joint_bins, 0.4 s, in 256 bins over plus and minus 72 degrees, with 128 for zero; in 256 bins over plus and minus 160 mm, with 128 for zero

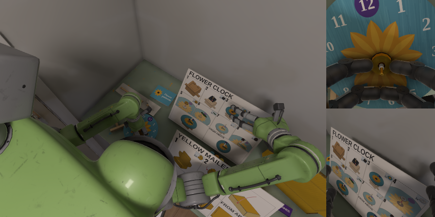R joints 58 -8 60 85 118 -144 101, 460 -418 360, 74 35 -57, 43 -90 0, 126, tips 18 -74 147, 18 74 147, -18 74 147, -18 -74 147. L joints -35 -46 84 57 40 -118 134, 339 13 61, -1 1 -100, -52 -85 0, 19, tips 18 18 131, 18 -17 131, -18 -6 127, -18 5 127. Torso joints 761. Base. Camera 39 -274 991, 43 21 -88, 40 -92 -2

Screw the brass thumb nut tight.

128 128 128 128 128 128 128 255 128 128 128 128 128 128 128 128 128 128 128 128 131 135 118 135 130 122 43 8 128 128 128 128 128 128 128 128 128 128 127 128 128 128 128 128
